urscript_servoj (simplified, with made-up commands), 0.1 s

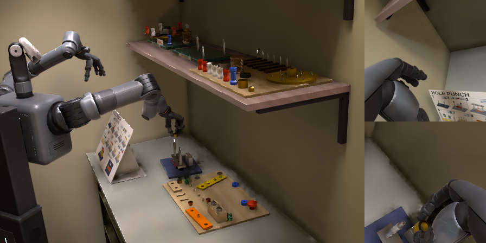R joints 92 60 -115 91 58 -47 95, 704 -262 1002, 0 0 -100, 92 -39 0, 15, tips 17 29 123, 25 60 125, 6 62 125, -13 42 56. L joints 82 58 -44 116 71 -102 69, 556 88 1315, 0 0 -100, -100 0 0, 96, tips 17 13 122, 29 -106 123, 6 -107 125, -18 -107 121. Torso joints 740. Base. Camera -1045 -1359 1779, 81 49 -33, 49 -87 -7
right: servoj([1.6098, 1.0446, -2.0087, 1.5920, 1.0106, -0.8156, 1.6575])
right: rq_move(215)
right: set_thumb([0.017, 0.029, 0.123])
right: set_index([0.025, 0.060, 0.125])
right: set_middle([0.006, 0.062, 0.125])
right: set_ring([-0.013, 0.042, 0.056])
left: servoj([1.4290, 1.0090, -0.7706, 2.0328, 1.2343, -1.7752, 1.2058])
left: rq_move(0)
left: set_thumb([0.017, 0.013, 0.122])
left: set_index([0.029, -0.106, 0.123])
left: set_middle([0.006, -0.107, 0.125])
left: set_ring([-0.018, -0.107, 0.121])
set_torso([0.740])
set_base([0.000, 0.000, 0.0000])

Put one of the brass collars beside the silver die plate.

right: servoj([1.5852, 0.9706, -1.9897, 1.5227, 1.0208, -0.8077, 1.6453])
right: rq_move(254)
right: set_thumb([0.018, 0.040, 0.121])
right: set_index([0.024, 0.055, 0.123])
right: set_middle([0.006, 0.057, 0.123])
right: set_ring([-0.013, 0.042, 0.057])
left: servoj([1.4303, 1.0076, -0.7708, 2.0335, 1.2347, -1.7765, 1.2075])
set_base([0.000, 0.000, -0.0005])
